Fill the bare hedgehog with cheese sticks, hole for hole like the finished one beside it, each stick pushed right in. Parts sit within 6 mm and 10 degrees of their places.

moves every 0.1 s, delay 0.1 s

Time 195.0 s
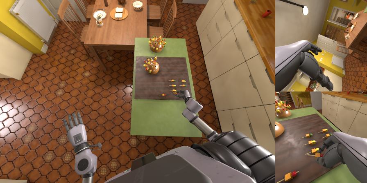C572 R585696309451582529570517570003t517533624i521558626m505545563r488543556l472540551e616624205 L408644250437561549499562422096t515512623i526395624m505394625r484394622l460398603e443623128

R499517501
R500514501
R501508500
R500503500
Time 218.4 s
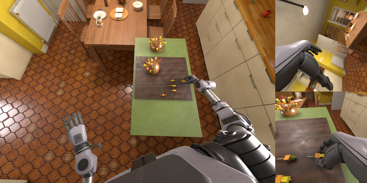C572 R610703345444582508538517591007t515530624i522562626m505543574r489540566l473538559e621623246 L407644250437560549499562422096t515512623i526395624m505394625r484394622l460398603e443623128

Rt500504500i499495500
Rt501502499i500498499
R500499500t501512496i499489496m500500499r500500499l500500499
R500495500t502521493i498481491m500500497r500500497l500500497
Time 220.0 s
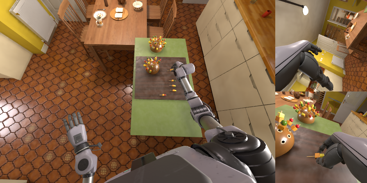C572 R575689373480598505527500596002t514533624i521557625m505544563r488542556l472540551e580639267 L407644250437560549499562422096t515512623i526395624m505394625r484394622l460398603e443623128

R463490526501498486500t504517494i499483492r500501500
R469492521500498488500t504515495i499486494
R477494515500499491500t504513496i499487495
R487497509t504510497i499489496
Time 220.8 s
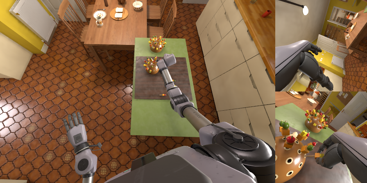C572 R558685385502600505524495597003t515533624i521557625m505545563r488543556l472540551e560636278 L408644250437560549499562422096t515512623i526395624m505394625r484394622l460398603e443623128

R500501500500499501500
R499501501500498501500
R497502501
R494504500
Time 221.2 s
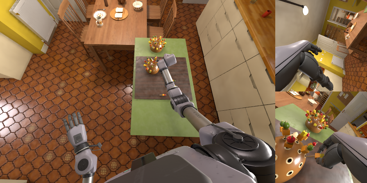C572 R558685385501600505522495597003t514533624i521557625m505545563r488543556l472540551e560636278 L408644250437561549499562422096t515512623i526395624m505394625r484394622l460398603e443623128

R495504499
hold
hold
R499501499
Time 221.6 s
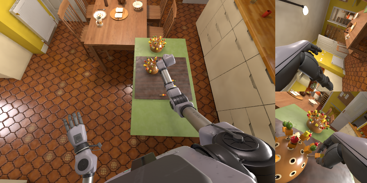C572 R557686385501600505522495597003t514533624i521557625m505545563r488543556l472540551e559636278 L408644250437561549499562422096t515512623i526395624m505394625r484394622l460398603e443623128

R498502499
R497502499
R495503499t504514496i499486494
R494504498t504516495i499483493
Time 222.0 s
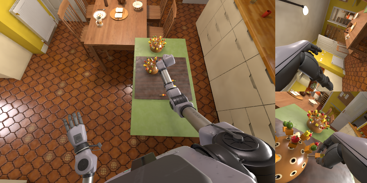C572 R556686385501600505522495597003t514533624i521557625m505545563r488543556l472540551e558636277 L408644250437561549499562422096t515512623i526395624m505394625r484394622l460398603e443623128

R493505497t504519493i498481491
R491507497t504521492i498479490
R490508496t505523491i498476488
R493506497t506524490i498475487
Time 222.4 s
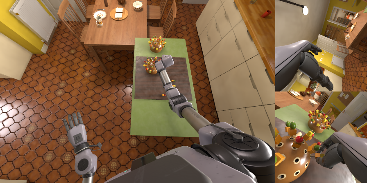C572 R553688384501600505522495597002t513535623i521557625m505545563r488543556l472540551e556636277 L408644250437561549499562422096t515512623i526395624m505394625r484394622l460398603e443623128

Rt507523491
Rt508522491
hold
Rt507517494i499481491
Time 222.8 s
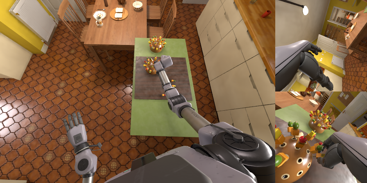C572 R553688384501600505522494597000t511536623i521557625m505545563r488543556l472540551e556636277 L408644250437561549499562422096t515512623i526395624m505394625r484394622l460398603e443623127

R498503498t502506499i499493498
R499502499t500499500i500501500
R500501499
R501500499t501499500
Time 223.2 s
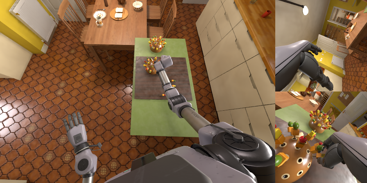C572 R553688384501600505522495597003t511534623i522559626m505545563r488543556l472540551e556636277 L407644250437561549499562422096t515512623i526395624m505394625r484394622l460398603e443623127

R502499499t501499500i500500499
R502498499t500497500i500501500
R502496499t500496500i500503500
R501493500i500503500
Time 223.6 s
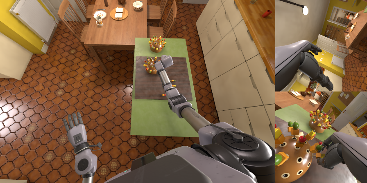C572 R554688384501600505522495597006t511532623i522561626m505545563r488543556l472540551e557637277 L407644250437560549499562422096t515512623i526395624m505394625r484394622l460398603e443623128

R501488500t500499500i500502499
R503484499500500501500t501499500i500501500m500499503r500499503l500499502
R508482494502500505500t502499500i500501500m500499506r500499505l501498505
R514483488504501509500t503497501i500503501r500499505l501498506
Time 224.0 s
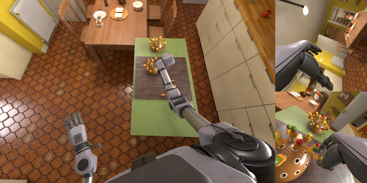C572 R555682383499600505522495597009t512530623i522564625m505544564r488542557l472539552e561638275 L407643250437560549499562422096t515512623i526395624m505394625r484394622l460398603e443623128

R521493479503502512500t502496501i500503500m500500506r500499505l500499505
R527502473501501515500t502497501m500500506r500499505l500500503
R532510467500501517500r500499504l500500502
R535515465498502518500
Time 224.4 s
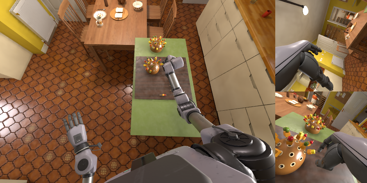C572 R564680374481598510525496597014t515526624i522567625m505544572r489541564l473538558e581641262 L407644250437561549499562422096t515512623i526395624m505394625r484394622l460398603e443622127

R535520464497503518500m500500501r500499501
R536522464496503518500
R534523466496503516500
R532522468496504514500
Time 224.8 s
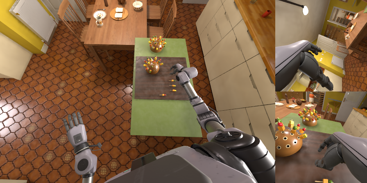C572 R578688358456590506529507596015t515526624i522567625m505544574r489540566l473538559e606634249 L408644250437561549499562422096t515512623i526395624m505394625r484394622l460398603e443622127

R527520472496504512500
R520515479497503509500
R512509488
hold
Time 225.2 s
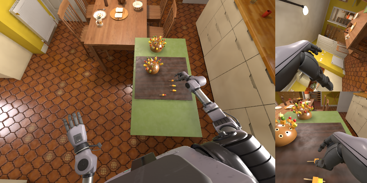C572 R588696347443582505532516593015t515526624i522567625m505544574r489540566l473538559e616628243 L408644250437561549499562422096t515512623i526395624m505394625r484394622l460398603e443622128

hold
R499500501500500500500
hold
R500500500
R498504500
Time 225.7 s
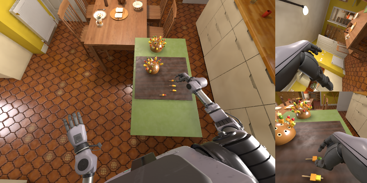C572 R588696347443582505532516593015t515526624i522567625m505544574r489540566l473538559e616628243 L407644250437560549499562422096t515512623i526395624m505394625r484394622l460398603e443623128

R495511500499500500500
R492515500
R492514500
R495510500t500504500i500498500
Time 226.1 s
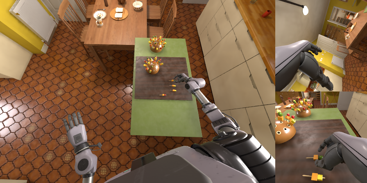C572 R586701347443582504532517593015t515526624i522567625m505544574r489540566l473538559e611632243 L407644250437560549499562422096t515512623i526395624m505394625r484394622l460398603e443623128

R499505500t500506500i500496500
R500502500
R500502500t500505500i500496500
R500502500t500505500i500496500
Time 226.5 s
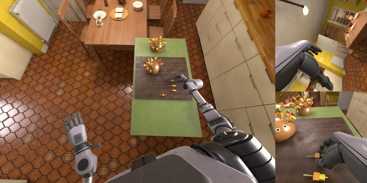C572 R585703347443582504532517593007t515531624i522563625m505544574r489540566l473538559e609633244 L408644250437560549499562422096t515512623i526395624m505394625r484394622l460398603e443623128

R500502500i500496500
R500501500t500500499i500498500
R500500499t501509497i499492497m500500499r500500499
R500497499t502520493i499483493m500500497r500500497l500500498
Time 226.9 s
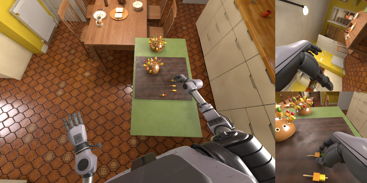C572 R585703347443582504532517593004t515533624i522561626m505544574r489540566l473538559e609633243 L408644250437560549499562422096t515512623i526395624m505394625r484394622l460398603e443623128

R500493500t503527489i498476488
R497490504499501498500t503518493i499484493m500500497r500500497l500500497
R490488509498502495500t503509497i499491496m500500497r500500497
R482487514498504491500t505508498i499491497m500500497l500500498
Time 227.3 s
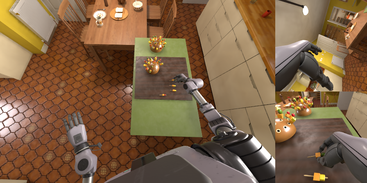C572 R584700348445583504533518593000t512537623i522559625m505544570r489540562l473538556e608634244 L408644250437561549499562422096t515512623i526395624m505394625r484394622l460398603e443623128

R478486519498507487500m500500497r500500497l500500498
R475486522498509485500t504511497i499489496m500500497r500501497l500500498
R471485525498510484500t503514495i499486495m500500497l500501498
R470485525498511484500t503517494i499484493m500500497r500501498l500501498
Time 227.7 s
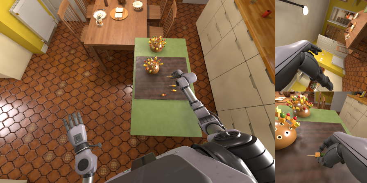C572 R575694356462592506546513588001t515536624i522560625m505544567r488541558l473538554e590642251 L408644250437560549499562422096t515512623i526395624m505394625r484394622l460398603e443623128

R469485525497511484500t504519493i499481492m500500497r500501498l500501498
R470486524497510484500t504521491i498479490m500501498l500501498
R471487523497510484500t505524490i498477489r500501499
R475489519497509485500m500501499r500501499l500501499
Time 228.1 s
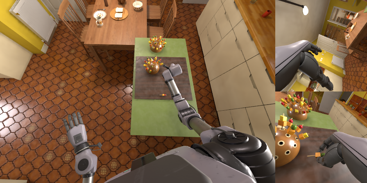C572 R563688367485599507561504579000t513537623i522559625m505544563r488542556l472539551e564643264 L407643250437560549499562422096t515512623i526395624m505394625r484394622l460398603e443623128

R479491516497508487500t506523490
R486494510498505491500t506519492i498480491
R494498504499502495500t506517494i498482493r500501500
Rt505509497i499490496
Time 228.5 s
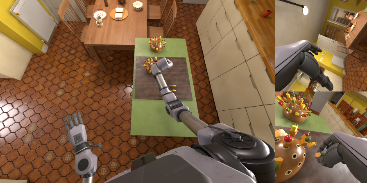C572 R556685372502600504569496572000t513537623i522559625m505545563r488543556l472540551e552639272 L407643250437560549499562422096t515512623i526395624m505394625r484394622l460398603e443623128

R500501500t505508498i499490497
hold
R499500501502502500500t503510497
R497500501504504499500
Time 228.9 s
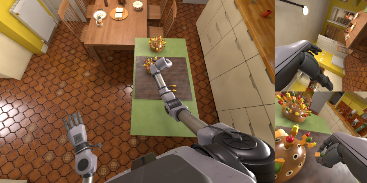C572 R556685372503600504569495572002t516535624i522559625m505545563r488543556l472540551e551639272 L407644250437560549499562422096t515512623i526395624m505394625r484394622l460398603e443623128

R496502501503504499500
R496503501
R497503502
R496503502
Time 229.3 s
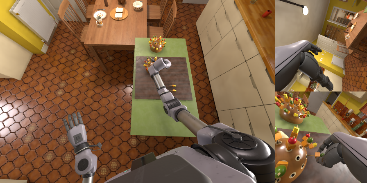C572 R555686373505600507572492569002t515535624i522559625m505545563r488543556l472540551e549639272 L408644250437561549499562422096t515512623i526395624m505394625r484394622l460398603e443623128

R495504501t503513496i499487495
Rt504515495i499485494
R498501500t505518493i499482492
Rt505520492i498480491
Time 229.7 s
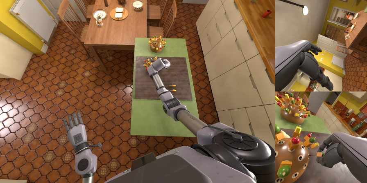C572 R554687373505600507572492569001t514536624i522559625m505545563r488543556l472540551e548639272 L407644250437561549499562422096t515512623i526395624m505394625r484394622l460398603e443623128

Rt504513496i499487495
Rt504509497i499490496
R499501500
R498502501
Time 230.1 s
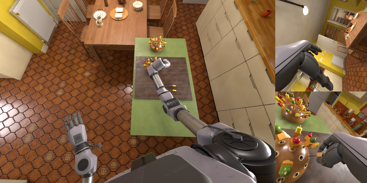C572 R554687373505600507572492569002t514535624i522559625m505545563r488543556l472540551e548638272 L407644250437561549499562422096t515512623i526395624m505394625r484394622l460398603e443623128

R497502501501500500500
R496502501t504512496
R495504501t505515495i499487495
R493505502t505517494i499484493
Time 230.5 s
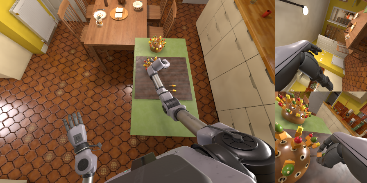C572 R552687374505600508572491569001t514536623i522559625m505545563r488543556l472540551e547638273 L408644250437561549499562422096t515512623i526395624m505394625r484394622l460398603e443623128

R492505502t506519493i499481492
R492505501t506521492i498479490
Rt506523491i498477489
hold
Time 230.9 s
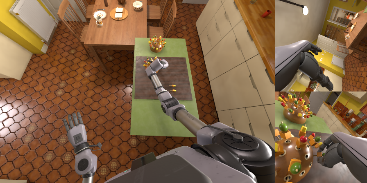C572 R550689374505600508572491569000t513537623i522559625m505545563r488543556l472540551e546638273 L408644250437561549499562422096t515512623i526395624m505394625r484394622l460398603e443623128

Rt507522491
hold
R498502500t504511496i499488495
R498501500t500499500i500499500
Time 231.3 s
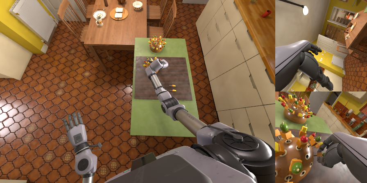C572 R550689374505600508572491569000t513538623i522559625m505545563r488543556l472540551e546638273 L408644250437561549499562422096t515512623i526395624m505394625r484394622l460398603e443623128

R499500500i500501500
Rt500499500
R500499499i500500499
R501499499t501499500
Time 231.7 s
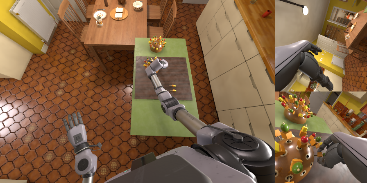C572 R550689374505600508572491569003t512536623i522562625m505545563r488543556l472540551e546638273 L407644250437560549499562422096t515512623i526395624m505394625r484394622l460398603e443623128

R502498498t500496500i500502500
R504496497t500496500i500502500
R508494496t500498500i500502500
R511492496
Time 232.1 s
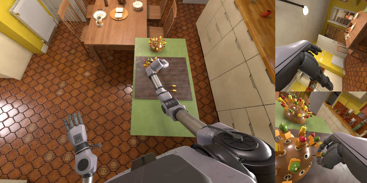C572 R551687373505600508572491569008t513532623i522564625m505545563r488543556l472540551e547639272 L407644250437560549499562422096t515512623i526395624m505394625r484394622l460398603e443623128

R515493491500499502500t501499500m500500501r500499501l500500501
R520495484502498505500t501497500m500499505r500498505l500499504
R525499475504496508500t501494501i500502501m500498507r500497506l501497505
R527503469504494510500t501495501m500498508r500498507l501498506
